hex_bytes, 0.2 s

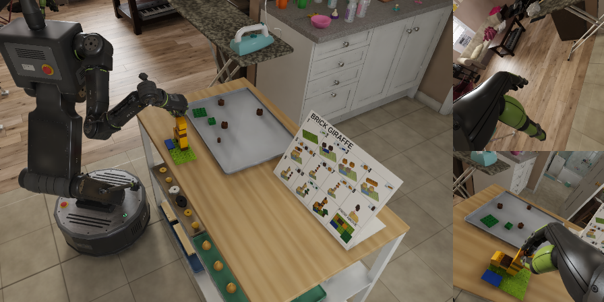R -199 869 1138, -7 96 26, 88 -6 47, 7, tips 16 36 124, 24 60 126, 6 56 125, -10 42 56, -22 41 51. L -898 735 1792, 0 100 0, -20 0 -98, 96, tips 15 12 123, 21 -106 124, 4 -106 125, -13 -107 122, -28 -104 102. Base. Camera 1070, 0 69 73, 100 0 0

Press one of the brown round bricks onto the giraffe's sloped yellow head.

81180280781469F7EFFFF800800800800800800800800800800800800800800800800800800800800800000800800800800800800800800800800800800800800800800800800
